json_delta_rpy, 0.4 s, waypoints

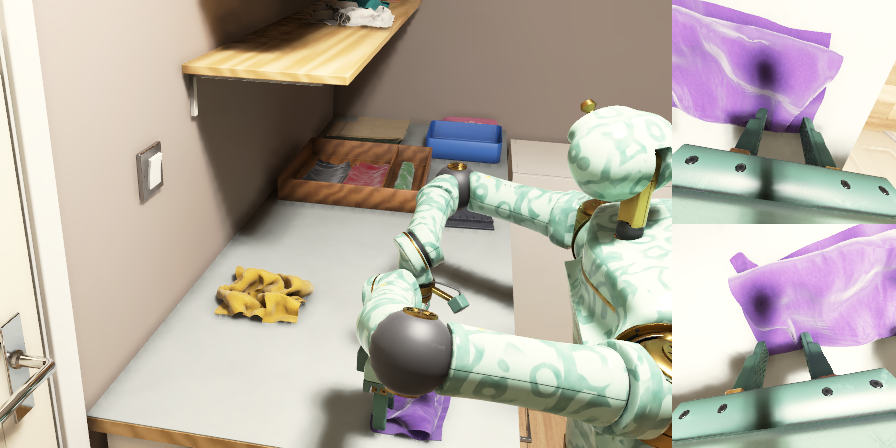R 438 -120 15, 3 1 -100, 12 99 1, 42. L 457 53 15, 1 -2 -100, 11 99 -2, 42. Base. Camera 375 998 740, 16 -91 -39, -98 -19 3

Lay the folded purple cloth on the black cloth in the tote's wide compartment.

{"right": {"position": {"x": 0.3, "y": 0.0, "z": -3.6}, "rotation": {"roll": -0.7, "pitch": 0.1, "yaw": -0.1}, "grip": 0.36}, "left": {"position": {"x": 0.5, "y": 0.0, "z": -3.5}, "rotation": {"roll": -0.1, "pitch": 0.0, "yaw": 0.0}}, "base": {"forward": 0.0, "left": 0.4, "turn_left": 0.0}}
